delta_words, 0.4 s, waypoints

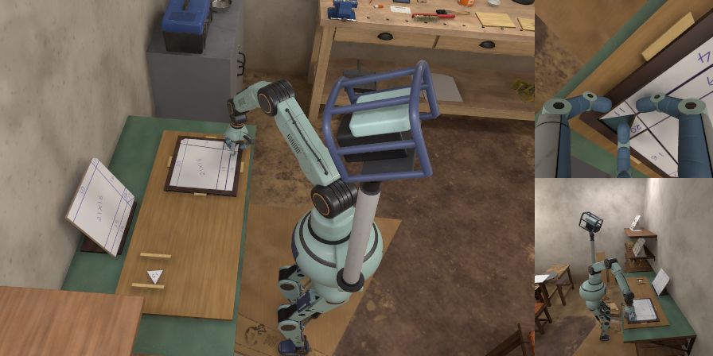R -58 1409 1368, -4 100 0, -96 -4 -29, 37, tips 0 -27 133, 23 13 132, -23 13 133. Base. Camera 1443, 4 76 65, 100 -6 0

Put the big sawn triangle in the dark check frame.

R left 5 up 20 near 5 tipright 1t500499500i500500500m500500500 B500500500
